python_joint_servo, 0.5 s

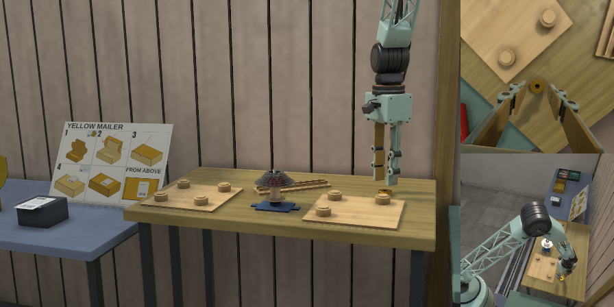R joints 62 44 111 1 24 -103, 374 -633 62, 1 0 -100, 64 -77 0, 52. Torso joints 229. Base. Camera 228 912 463, 37 -90 -21, -93 -37 -4
arm.servo_j([1.077, 0.771, 1.944, 0.024, 0.426, -1.794])
arm.gripper.move(0.052)
torso.move(0.229)
base.move(0.000, 0.000, 0.000)

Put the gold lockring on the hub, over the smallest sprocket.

arm.servo_j([1.074, 0.784, 1.944, 0.003, 0.413, -1.772])
